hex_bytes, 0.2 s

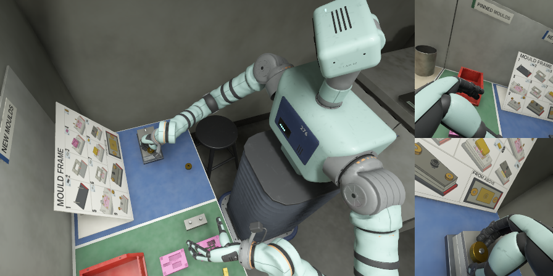R -203 820 527, 0 100 1, -88 -1 47, 33, tips 9 17 104, 21 62 106, 5 62 106. L 21 653 159, -49 44 75, 79 -15 60, 81, tips 13 10 103, 18 -89 104, 3 -89 105. Base. Camera 1682, 4 81 59, 100 -4 0

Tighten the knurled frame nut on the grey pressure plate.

80080080080580C7C595880E8148007F47F27FD800800800800800800800800800000800800800800800800800800800800800800
